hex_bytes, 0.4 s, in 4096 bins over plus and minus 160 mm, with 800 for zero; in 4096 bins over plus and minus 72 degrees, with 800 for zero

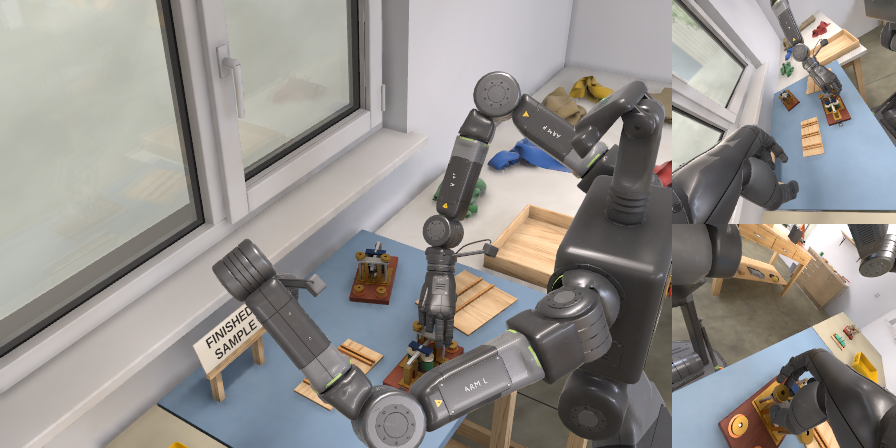R 194 1069 1200, 0 100 0, -17 0 -99, 31, tips 15 24 124, 24 70 126, 6 70 125, -10 40 66, -21 39 60. L -115 823 954, 0 100 1, -25 1 -97, 17, tips 15 -24 124, 15 -69 126, 7 -43 74, -10 -40 66, -21 -40 59. Base. Camera 1167, -2 54 84, 100 4 0

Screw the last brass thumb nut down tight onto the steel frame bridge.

80380C80A805803311AF08008008008017E58008008008008008008008008008007FD800802800800800D2C800800800800800800800800800800800800800800800800800800
